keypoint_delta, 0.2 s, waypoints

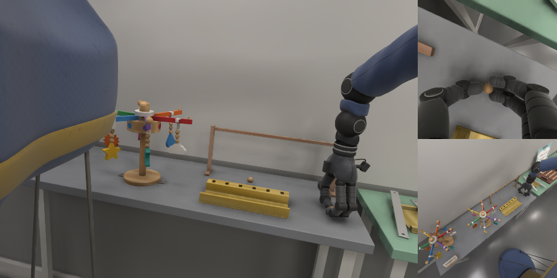R 390 402 807, -1 100 0, 12 0 -99, 9, tips 0 -19 158, 15 11 160, -15 14 160. Base. Camera 404, 2 26 97, 100 -9 0

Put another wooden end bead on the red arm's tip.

R500493500501500495500500504t500502499i500498500m500498500 B500500500
